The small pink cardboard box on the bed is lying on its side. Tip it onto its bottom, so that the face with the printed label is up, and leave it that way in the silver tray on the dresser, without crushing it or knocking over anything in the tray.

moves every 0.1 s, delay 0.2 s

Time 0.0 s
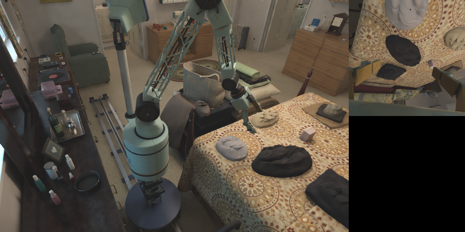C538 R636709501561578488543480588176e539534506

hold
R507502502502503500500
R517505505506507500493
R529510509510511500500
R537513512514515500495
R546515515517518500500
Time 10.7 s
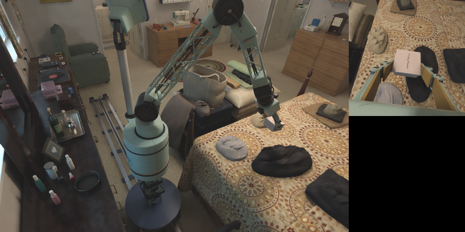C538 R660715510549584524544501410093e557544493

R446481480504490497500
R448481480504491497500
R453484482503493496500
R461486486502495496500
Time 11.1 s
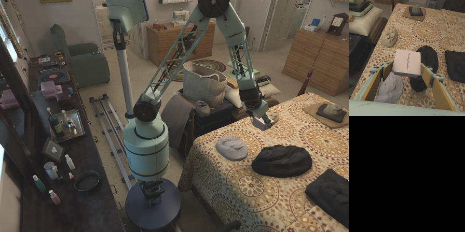C538 R637706501550579535556501417093e541535483

R470489489502496497500
R483495494
hold
hold
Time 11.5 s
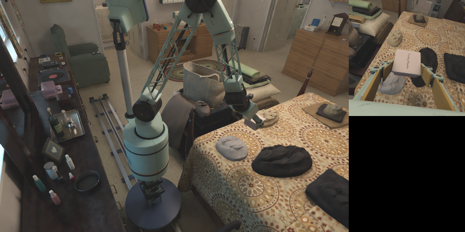C538 R624701496553575540560499420093e531531478

hold
hold
B500503497
B500508493
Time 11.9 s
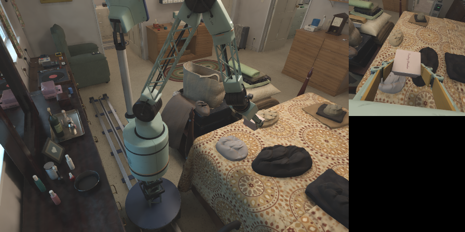C538 R624702496552575540561500420093e531532478

R499499500 B500515488
B500521483
B500526478
B499532474
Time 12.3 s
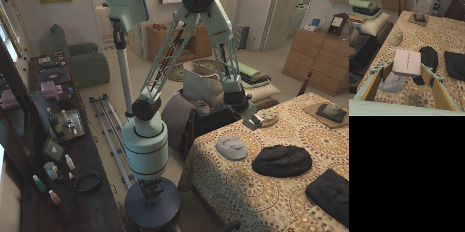C538 R622702495553575538558500419093e528532480

B498538470
B498543465
B496548461
B493553458
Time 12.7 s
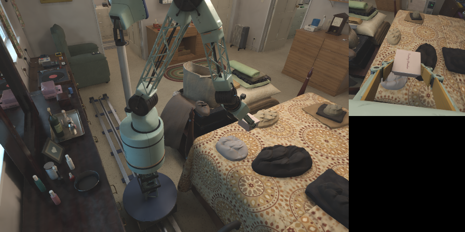C538 R613702494557575534551501414093e518532487

B492557455
B490561452
B486563450
B483566448
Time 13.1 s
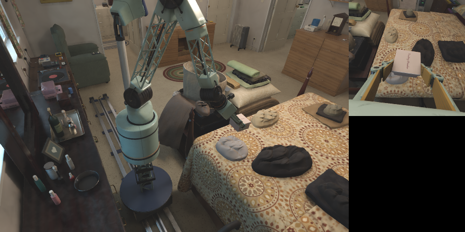C538 R597702494560575526538501408093e502532499

B480568446
B476568445
B474568445
B471567445
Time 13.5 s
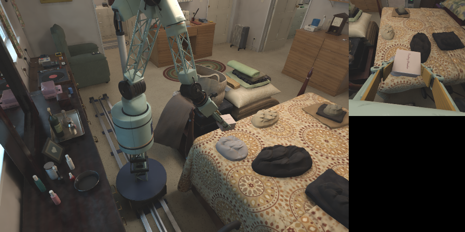C538 R572702495564575516523501403093e480532515

B468565445
B466563445
B464560447
B463556449
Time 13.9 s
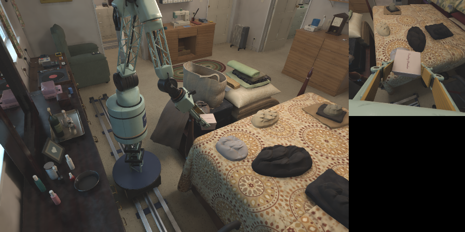C538 R544702498566575505507501400093e456532534

B463552451
B464547453
B465542456
B466538459
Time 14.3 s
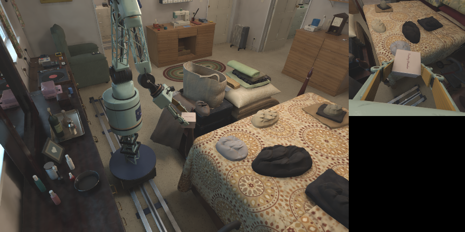C538 R518702502566575496493501400093e439532547

B468533464
B471529468
B475524471
R501500500499500501500 B478519476
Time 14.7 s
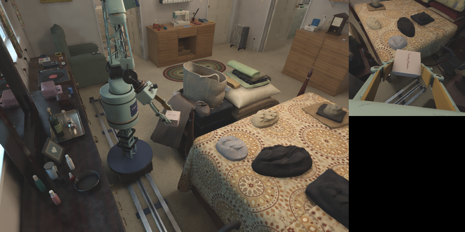C538 R491702507565575487480501402093e416532564

B482515481
B487511485
B491507490
B496503495
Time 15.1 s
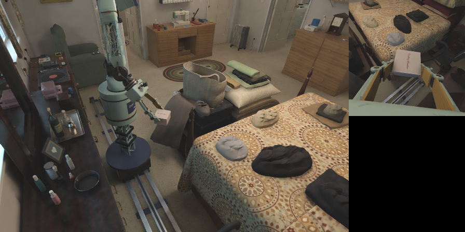C538 R479701509564575483475500403093e408531571

B498502498
B495504496
B490507491
B486511485
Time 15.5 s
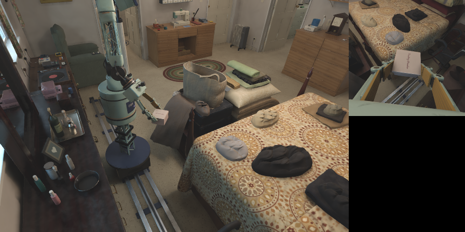C538 R476702510563576482473500404093e405531573

B482515481
B477517477
R499499501 B471519473
B467522468
